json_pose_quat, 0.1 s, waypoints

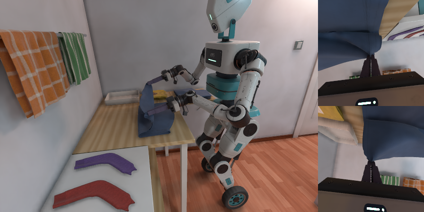R 534 -234 984, 95 0 -31, 0 100 0, 4. L 582 127 908, 96 -1 -26, 1 100 0, 4. Base. Camera 663 994 1322, -14 -91 -40, -98 18 -6
{"right": {"position": [0.534, -0.234, 0.984], "rotation": [0.587, -0.001, 0.809, -0.001], "gripper": 0.004}, "left": {"position": [0.582, 0.127, 0.908], "rotation": [0.607, 0.006, 0.795, -0.004], "gripper": 0.004}, "base": [0.000, 0.000, 0.000]}

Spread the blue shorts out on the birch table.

{"right": {"position": [0.525, -0.235, 0.977], "rotation": [0.587, 0.003, 0.809, -0.004], "gripper": 0.000}, "left": {"position": [0.577, 0.126, 0.905], "gripper": 0.000}, "base": [0.001, 0.000, 0.000]}
